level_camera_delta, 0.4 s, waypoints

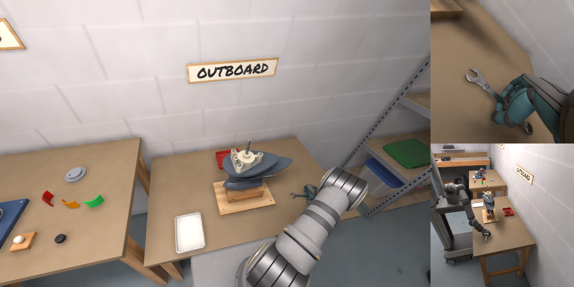R 472 820 452, 0 100 1, 8 -1 100, 6, tips 14 25 90, 15 51 91, 5 36 63. Base. Head -12 44. Camera 817, 0 69 72, 100 0 0

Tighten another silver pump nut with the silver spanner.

R499501499500501500497t501500500i500498499m500500500 B500501500 E500500
